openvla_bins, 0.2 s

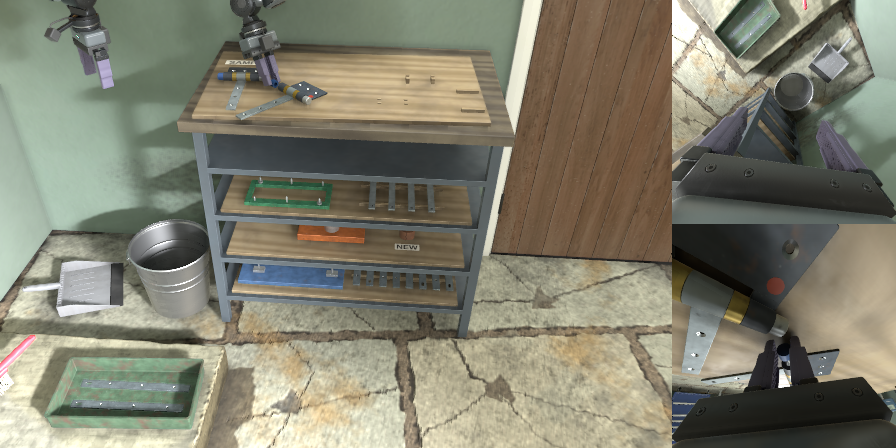R -178 -397 1688, 29 91 29, 73 -41 54, 19. L -599 -373 1545, 0 79 61, -65 -47 60, 94. Base. Camera 1590, 0 -79 -61

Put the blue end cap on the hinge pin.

130 129 127 128 128 128 0 128 128 128 128 128 128 255 128 128 128
